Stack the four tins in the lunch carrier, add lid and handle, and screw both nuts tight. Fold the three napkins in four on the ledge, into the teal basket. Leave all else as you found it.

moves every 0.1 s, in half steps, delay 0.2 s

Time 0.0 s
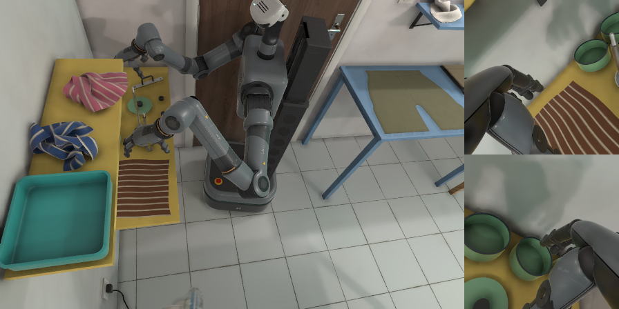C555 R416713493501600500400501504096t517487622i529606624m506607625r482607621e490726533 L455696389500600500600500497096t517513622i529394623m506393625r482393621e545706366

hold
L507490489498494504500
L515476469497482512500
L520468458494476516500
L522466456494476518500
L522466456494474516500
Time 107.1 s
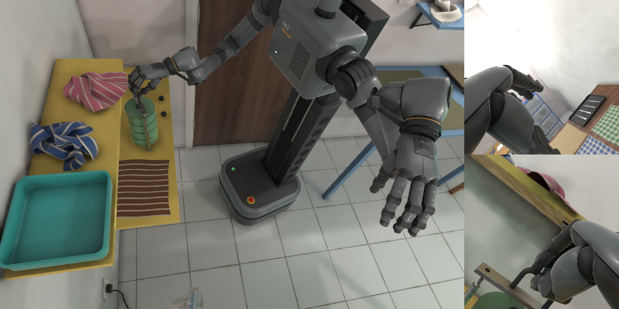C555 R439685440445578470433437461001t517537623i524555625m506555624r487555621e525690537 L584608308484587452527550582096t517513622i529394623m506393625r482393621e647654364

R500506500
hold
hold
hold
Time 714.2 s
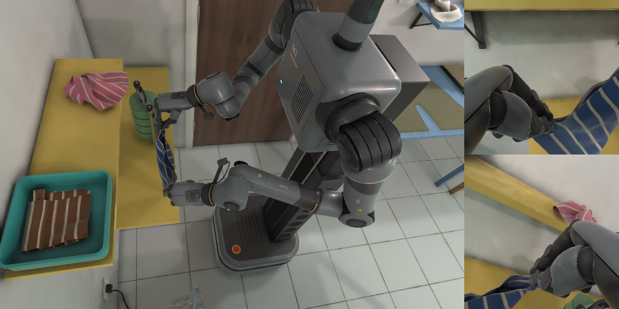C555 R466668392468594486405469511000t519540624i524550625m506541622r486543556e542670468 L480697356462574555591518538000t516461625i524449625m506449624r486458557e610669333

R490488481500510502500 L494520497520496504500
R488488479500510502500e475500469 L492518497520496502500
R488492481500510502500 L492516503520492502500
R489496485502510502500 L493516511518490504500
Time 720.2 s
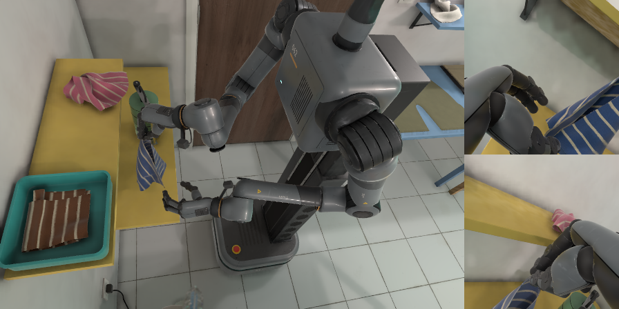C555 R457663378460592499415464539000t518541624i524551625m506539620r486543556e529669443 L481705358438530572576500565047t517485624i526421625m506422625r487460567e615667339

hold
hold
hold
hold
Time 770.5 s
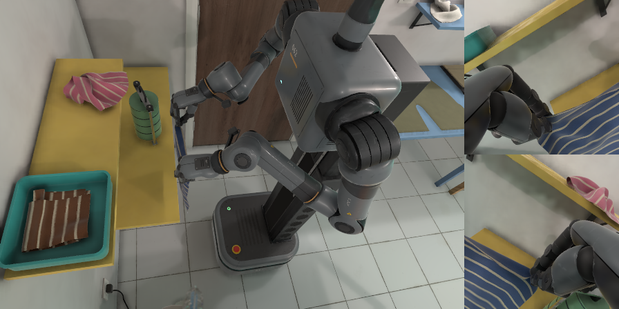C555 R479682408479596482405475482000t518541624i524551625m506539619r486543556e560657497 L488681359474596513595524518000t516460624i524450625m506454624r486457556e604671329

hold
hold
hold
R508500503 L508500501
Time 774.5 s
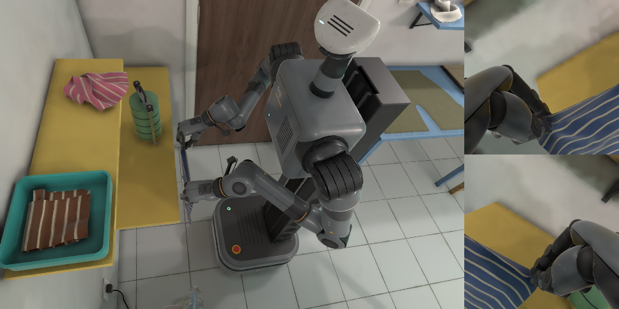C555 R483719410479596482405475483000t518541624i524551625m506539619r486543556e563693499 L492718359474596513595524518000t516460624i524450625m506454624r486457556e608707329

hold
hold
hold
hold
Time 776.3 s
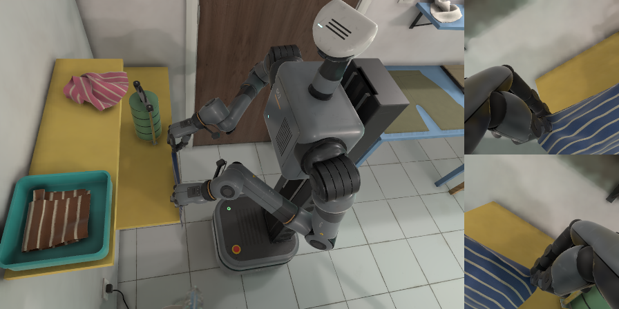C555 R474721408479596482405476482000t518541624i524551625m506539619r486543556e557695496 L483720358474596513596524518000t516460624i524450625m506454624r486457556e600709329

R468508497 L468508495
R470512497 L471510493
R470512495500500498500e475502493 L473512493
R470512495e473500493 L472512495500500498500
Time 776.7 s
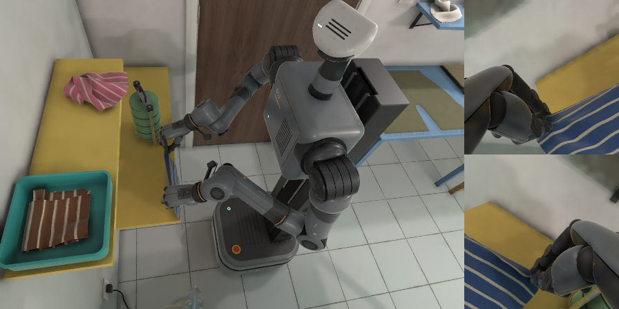C555 R467723407479596482405476482000t518541624i524551625m506539619r486543556e552696493 L476722356474596513596524518000t516460624i524450625m506454624r486457556e594711329

R470512495 L470512495
R470512495 L470512495
R470510495500500500500 L470510495
R472512497500500498500 L472512495500500498500
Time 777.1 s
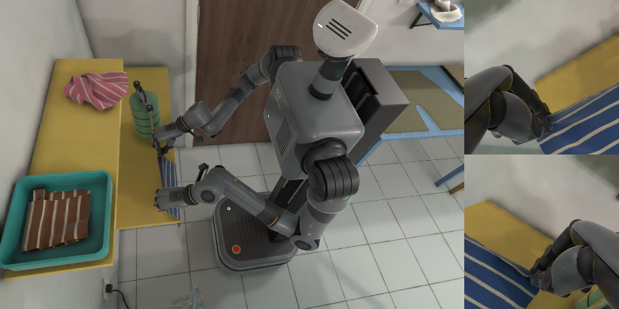C555 R460726405480596482404477482000t518541624i524551625m506539619r486543556e546697490 L469725355475596513596523518000t516460624i524450625m506454624r486457556e587712328

R470512497 L471512493
R470512495 L471512493e470498481
R470510495 L470512495e470498479
R470512495500500498500 L472512495500500500500e473498489
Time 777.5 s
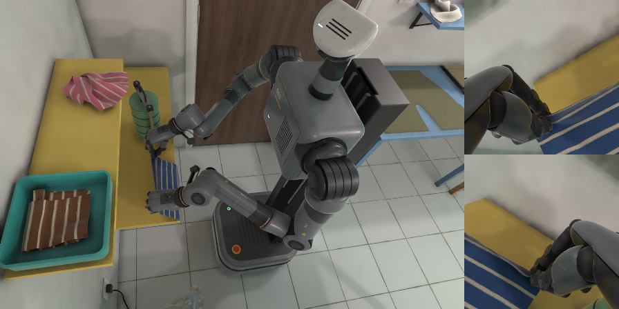C555 R453729404481597483404478482000t518541624i524551625m506539619r486543556e541698488 L463728354476596513596521518000t516460624i524450625m506454624r486457556e580712327

R470512495 L472512495500500498500e474498495
R470512495 L470512495e471494485
R470512497 L468510495e469494485
R470510495500500498500 L471510493500500498500e473496493
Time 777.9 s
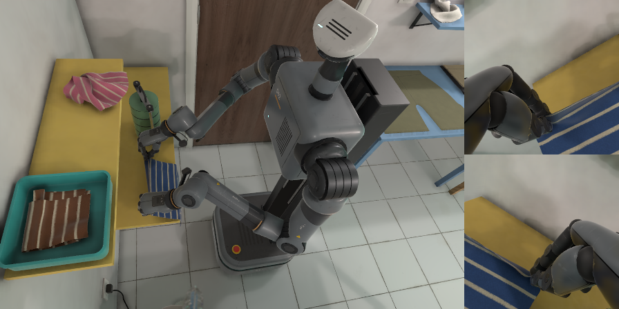C555 R448731403482597483404479482000t518541624i524551625m506539619r486543556e538698486 L457730353477596513596521518000t516460624i524450625m506454624r486457556e576711325

R470510495 L471510493e474498499
R470510495 L470510495e474496499
R470510497 L470512495
R468510495502500498500 L470512495500500498500
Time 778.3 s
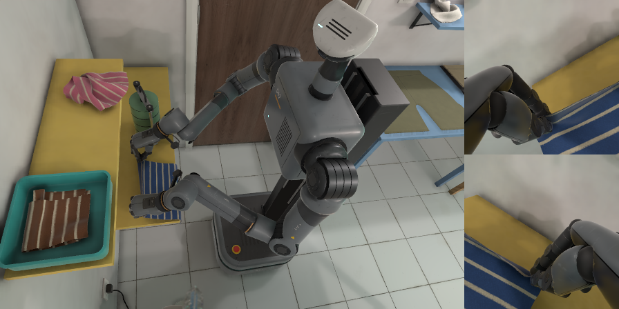C555 R441734402483597483404480482000t518541624i524551625m506539619r486543556e532698482 L450733351478597513596519518000t516460624i524450625m506454624r486457556e568710323

R468512495 L470510495
R468510495 L470510495
R470510495 L468510495500500500500
R470510495500500498500 L468510495
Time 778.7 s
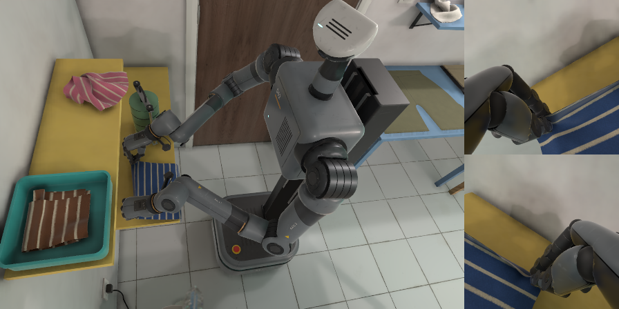C555 R434736401484597484403481482000t518541624i524551625m506539619r486543556e527698478 L444736350479597513597518518000t516460624i524450625m506454624r486457556e562709324

R470510495 L471512493500500498500
R470510497 L471510493
R472510497500500498500 L473510493500500498500
R474508497 L476508496
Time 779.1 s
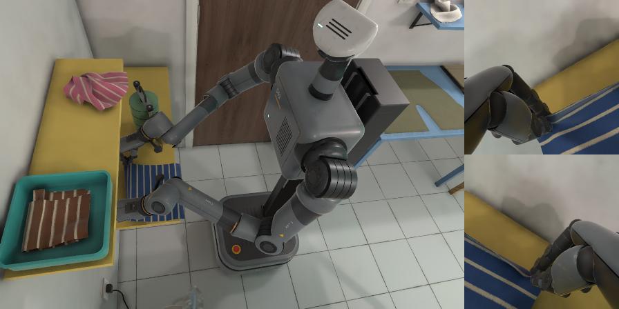C555 R427739399485598484403482482000t518541624i524551625m506539619r486543556e523697475 L437738349480597513597517518000t516460624i524450625m506454624r486457556e556707324

R476506496500500498500e477490490 L476506496500500498500e475490493
R476506496500500498500 L476506496500500496500e471486487
R474506497500500498500 L476506496e471484485
R476506498500500496500 L476506496502500498500e475486487
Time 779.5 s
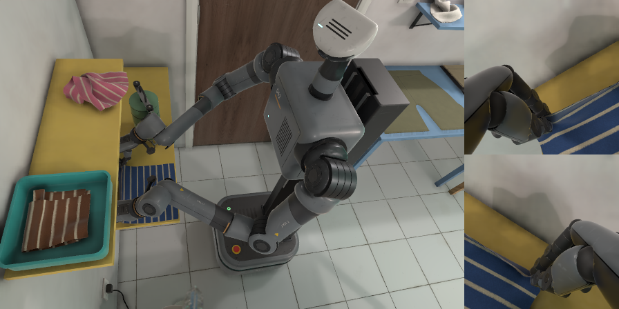C555 R422740398487598484403484482000t518541624i524551625m506539619r486543556e518695472 L432740348482597514597515518000t516460624i524450625m506454624r486457556e550705323

R486504499 L486504497e485492492
Le494496497
hold
hold
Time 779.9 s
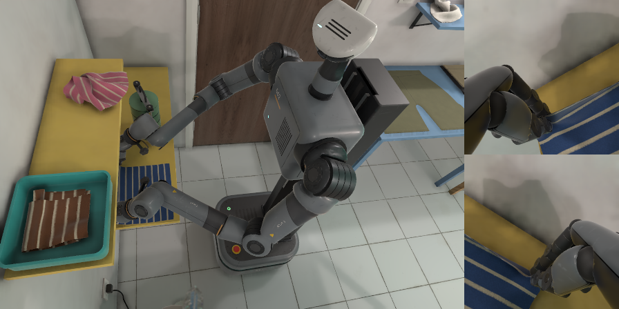C555 R419741398489598484403486482000t518541624i524551625m506539619r486543556e515694470 L428741347483598515597514518000t516460624i524450625m506454624r486457556e547703321

hold
hold
hold
hold
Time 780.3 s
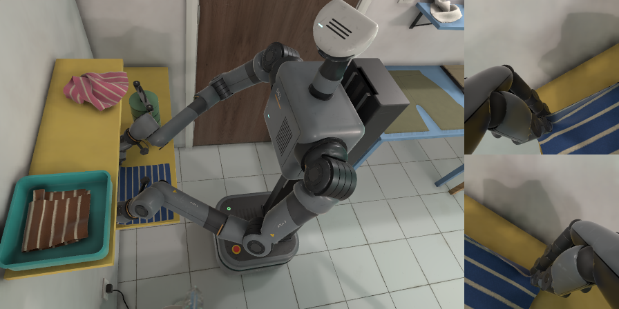C555 R419741398489598484403486482000t518541624i524551625m506539619r486543556e516694470 L429741347483598515597514518000t516460624i524450625m506454624r486457556e547703321

hold
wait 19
R506490501500500504500 L506490501498500502500
R514482501499500506500 L514482501498500504500
R518478504499500506500 L518478502499500506500
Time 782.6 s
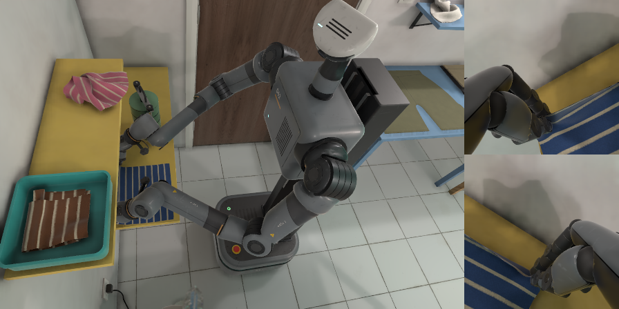C555 R419741398488598484403485482000t518541624i524551625m506539619r486543556e516694470 L429740347483597514597515518000t516460624i524450625m506454624r486457556e548703321

R518478504499500506500 L518478502499500508500
R516480504499500506500 L516478502499500506500
R514480501499500506500 L514480501497500506500
R516480502499500506500 L514480501497500506500
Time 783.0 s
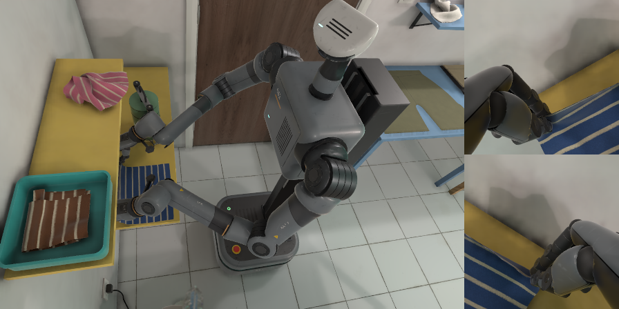C555 R423736399483597483404480482000t518541624i524551625m506539619r486543556e520695473 L432735348478597513596519518000t516460624i524450625m506454624r486457556e552705320

R516478502499500508500 L516480502499500506500
R516478502497500508500 L516478502499500506500
R518480502497500506500 L518480502499500506500
R520488504499500506500 L520486502497500508500
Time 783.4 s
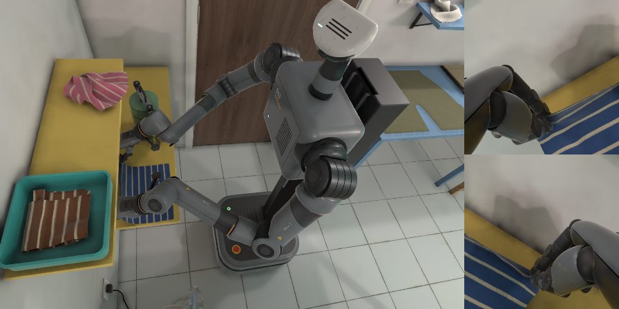C555 R426732399479596483405476482000t518541624i524551625m506539619r486543556e522696475 L435732348474596513596523518000t516460624i524450625m506454624r486457556e555706320

R524492504499500510500 L524492502497500510500
R528494505499500510500 L528494505499500510500
R528494505499500510500 L528494505499500510500
R528494503499498510500 L528494503497500510500
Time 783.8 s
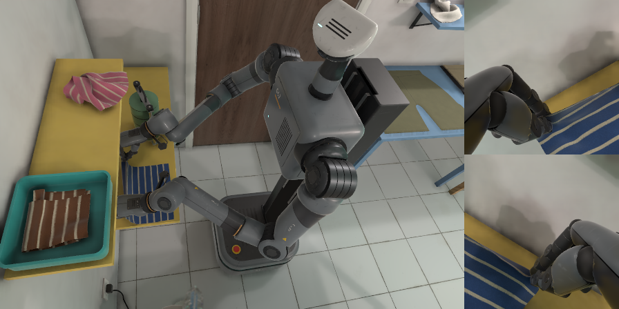C555 R431729400472594481406469483000t518541624i524551625m506539619r486543556e529698478 L440729349467594511594530518000t516460624i524450625m506454624r486457556e562708320

R528496505497498510500 L526494503497500510500
R528496505497500510500e531508513 L526494505499500510500
R528494505499500510500e531506511 L528494505499500510500e536506498
R526496505499500510500e533506507 L528496505497500510500
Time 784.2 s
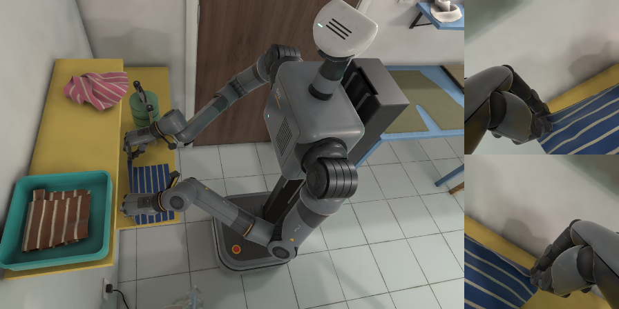C555 R436728401466592480409463483000t518541624i524550625m506539619r486543556e534700480 L445727350461592510591537517000t516460624i524450625m506454624r486457556e568709320

R526496505497500510500e536508506 L526496505497500510500
R528504505497500510500e536508504 L526502503499500510500
R528510505499500508500 L528508505499500510500
R526512505499500508500 L528512505499500508500
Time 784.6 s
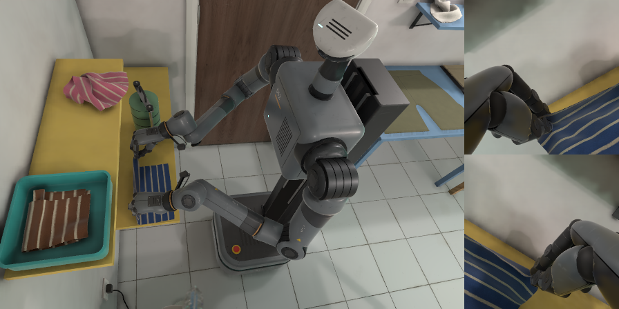C555 R442727402459589478412455484000t518541624i524550625m506539619r486543556e543702483 L451726351454588508588544517000t516460624i524450625m506454624r486457556e578711321

R526512505499500508500 L526514505499500508500
R526514505499500508500 L526514503497500508500
R526514505497500508500 L528514503497500508500
R526514505497500508500 L526512503499500508500
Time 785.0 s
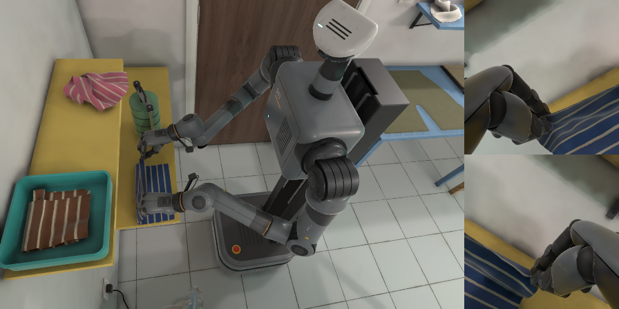C555 R447729403454586478415450484000t518541624i524550625m506539619r486543556e551703482 L457729352449586507585550516000t516460624i524450625m506454624r486457556e586711325

R528514505499500506500 L526514503499500506500
R528512505499500508500 L526514503499500506500
R526512505497500508500 L526514505499500508500
R522518504 L524516504e529496513
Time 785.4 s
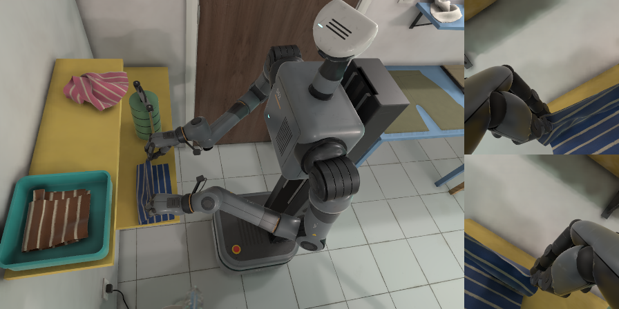C555 R452732404450584477417446484000t518541624i524550625m506539619r486543556e558704482 L462731353445583507583553516000t516460624i524450625m506454624r486457556e592711328

R518522504500500502500 L520520504e520496500
R516522504 L516522502500502502500e516496500
R516522504 L516524502e518496502
R518522502500500502500 L518522502500500502500e518496502
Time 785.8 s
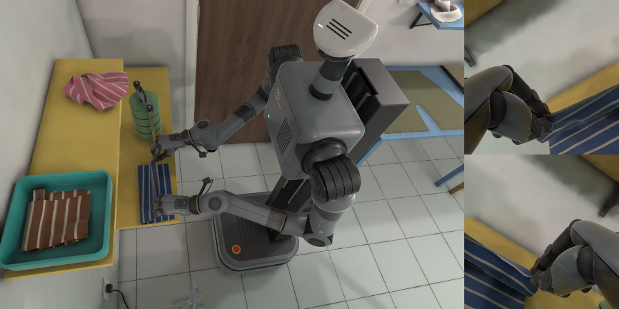C555 R457736405447582477419443485000t518541624i524550625m506539619r486543556e568705479 L467735354442581507581556515000t516460624i524450625m506454624r486457556e600710332

R518522504 L518522502e516496504
R518522504 L518522502e516494504
R516520502 L516520502500500502500e514496503
R510514503 L510514501e510498503
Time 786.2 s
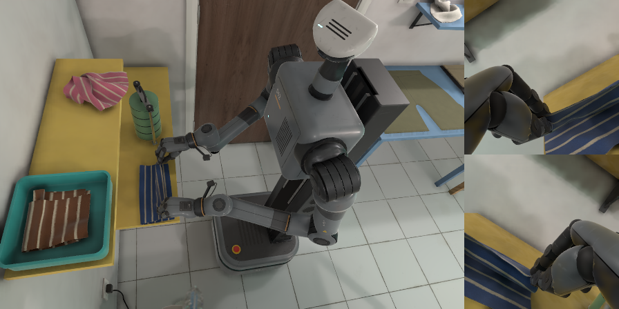C555 R461741405447581477419443485000t518541624i524550625m506539619r486543556e573706477 L470740355442581507581557515000t516460624i524450625m506454624r486457556e603709332

Le504500500
R500500500
hold
R500500500
hold
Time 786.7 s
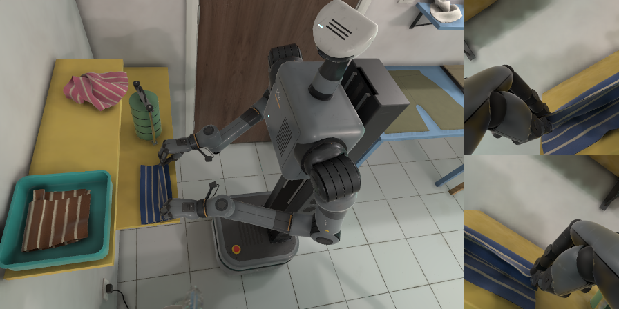C555 R462743405447581477419443485000t518541624i524550625m506539619r486543556e575706476 L472742355441581506580557515000t516460624i524450625m506454624r486457556e604709333

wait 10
R500506502 L504506500
R502512502 L506512501e501498492
R502516502 L506516501e498498484
R502514502 L504514500e498498484
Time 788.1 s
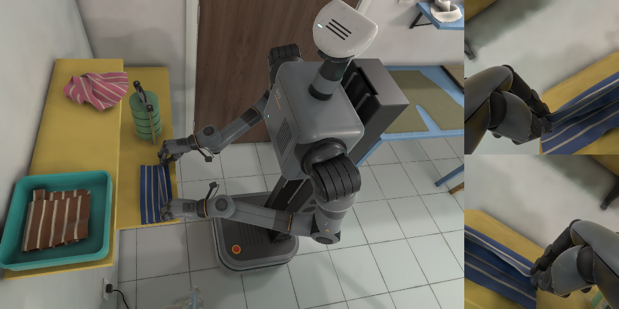C555 R462744406447581477419443485000t518541624i524550625m506539619r486543556e575706476 L472743355441581507581557515000t516460624i524450625m506454624r486457556e604709333

R502510502 L504510500
hold
hold
hold
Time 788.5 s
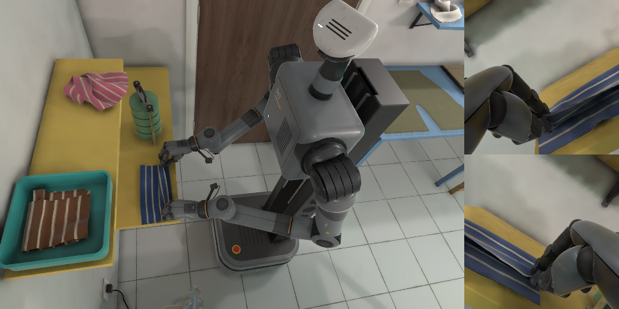C555 R463746406447581477419443485000t518541624i524550625m506539619r486543556e576706475 L473745356441581507580557515000t516460624i524450625m506454624r486457556e604708330

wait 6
R506498501 L502500498
R512498503 L504500500
R516500504e509494509 L506500501
R514500503 L508500501
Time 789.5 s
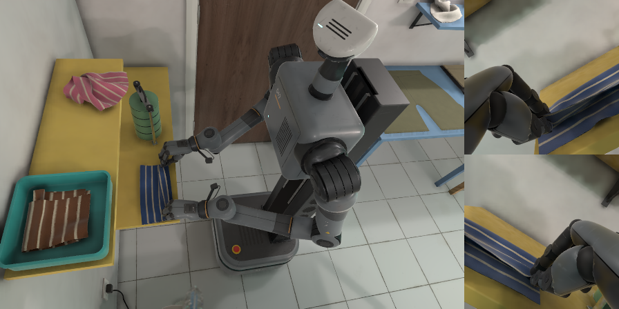C555 R463746406447581477419443485000t518541624i524550625m506539619r486543556e576706475 L473746356441581507581557515000t516460624i524450625m506454624r486457556e604708330

hold
R502500500
hold
hold
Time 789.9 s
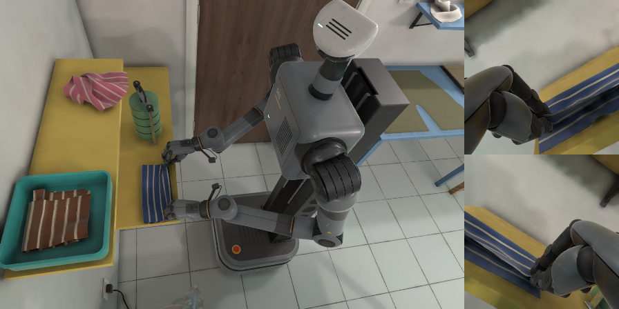C555 R466746407447581477419443485000t518541624i524550625m506539619r486543556e578705476 L474746356441581507581557515000t516460624i524450625m506454624r486457556e605708330

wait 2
R502498502 L502496500t504471486i499516493
R504496502t502520491i499490496m500504501r500499502 L504494500t503480491i499508497m500504496r500501502
R506494503t500498498i501507500m500515503r500498506 L506494501500500498500t501501498i501491501m500487501r500503506
R508492501500500498500t500485500i502521501m500533506r500499507 L510494501500500496500t501517500i502478500m500477502r500502506
R510492503500500496500t500480501i502520500m500531506r500500507 L512494499500500496500t500521500i502478500m500474501r500502507
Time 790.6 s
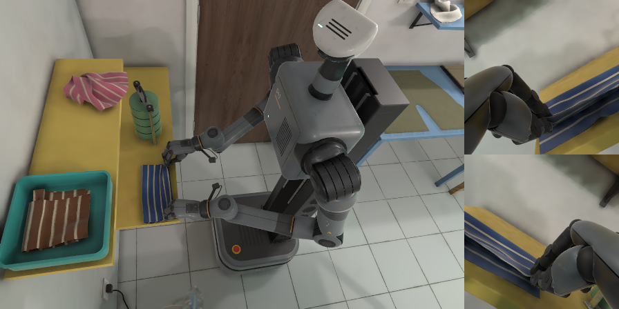C555 R466746407447581477419443485000t518541624i524551625m506539619r486542556e578705477 L475745356441581507580557515000t516460624i524451625m506454624r486457556e606708330

R514492503501500494500t499479501i501515499m500520502r500499505 L514492501500500496500i502483499r500500506
R518492504t499489500i501507499 L516492502501500494500t500508500i501492499r500500504
R520490504500500496500t499496500r500499502 L520490502t500501500m500498500r500500502
R520490504500500496500i500501500r500500501 L520492502500500496500
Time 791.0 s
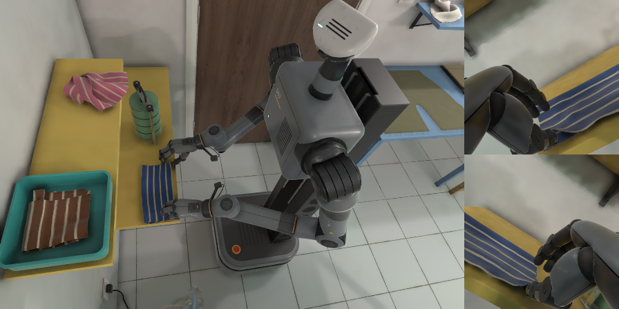C555 R469744408449583477418445485034t517522624i526572625m506573625r487540566e580703479 L478743356444583507582555516036t517480623i526428625m506427624r487460566e608707329

R516492504501500494500 L518492504501500494500
R514492505 L514490501501500494500
R514490503500500496500 L512490501501500494500
R516488504498498496500 L510482501501500494500
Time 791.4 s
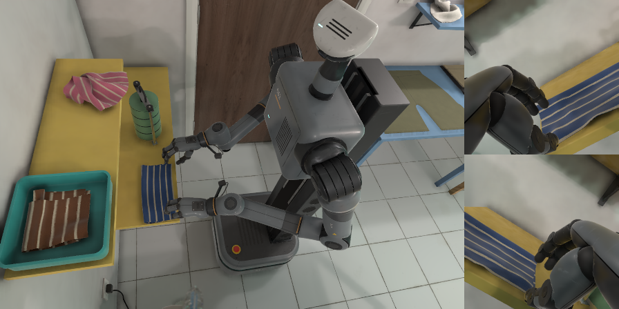C555 R473742409452585477416448484037t516520624i526574625m506574624r487540567e582701482 L482742356447585507584551516037t517480623i526427625m506426624r487460567e611705327

R516480506494496497500 L508476501503500490500
R513478507492494499500 L506474501503500488500
R514478505492494499500 L506474501501500488500
R512478505492494499500 L502472502499504488500
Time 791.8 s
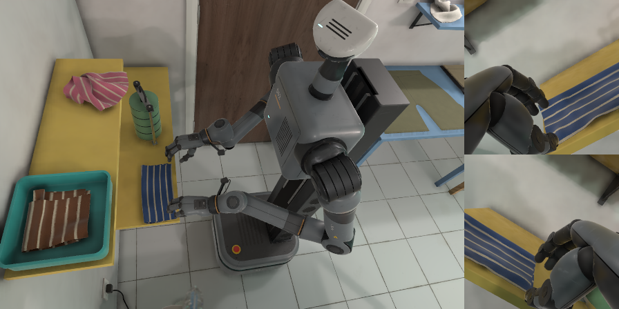C555 R476738410454585474415450484037t516520624i526574625m506574624r487540567e584698486 L484738357452587509587546517036t517479623i526426625m506426624r487460567e610704322

R507478507490496497500 L496472504499510488500
R505478507488494497500 L494472503499512490500
R505478507488494499500 L494472503499512490500
R507480509490494499500 L494472503497512488500
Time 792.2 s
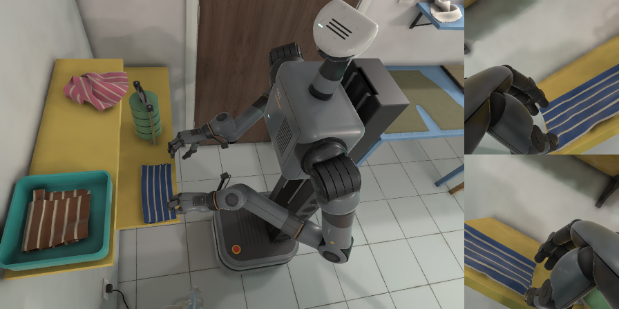C555 R478734411457584466415450484037t516520624i526574625m506574624r487540567e585695490 L484732357460591511591538513036t517479623i526426625m506426624r487460567e605704315

R505480507490494499500 L494472503497510490500
R504488502 L496482504499506494500
hold
hold
